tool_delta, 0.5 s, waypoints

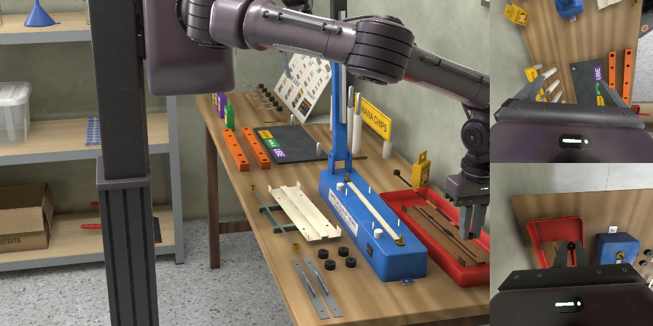R 440 625 1138, -1 100 1, -97 -1 -24, 15. L 174 446 1744, 21 98 -7, -97 21 7, 110. Base. Camera 726, 0 38 92, 100 1 0

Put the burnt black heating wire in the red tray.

R503496538501500505485 L500501499500500500500 B500500500
